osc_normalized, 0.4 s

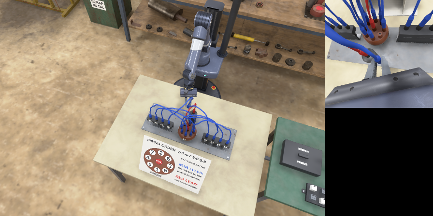R 547 53 165, 52 20 -83, 36 -93 0, 15. Base. Camera 1329 211 1529, -45 -20 -87, -37 93 -3

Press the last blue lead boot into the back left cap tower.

[0.520, 0.039, 0.010, 0.096, -0.194, 0.167, 0.99, 0.000, 0.000, 0.000]
